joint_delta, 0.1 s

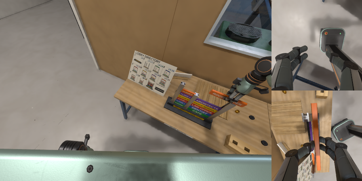R joints 8 63 99 65 -102 -142, 432 -505 386, 0 0 -100, -87 49 0, 6, tips 0 -11 145, 12 11 147, -12 12 146. L joints -52 4 139 1 -87 91, 152 252 200, 0 3 -100, -4 -100 -3, 49, tips 0 34 146, 12 -32 146, -12 -32 146. Torso joints 883. Base. Camera 121 1 902, 55 1 -83, 2 -100 0

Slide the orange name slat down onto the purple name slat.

R489491497489512492494t500522488i500479490m500481490 L500502500501500502501t500500500i500500500m500500500 B500500500
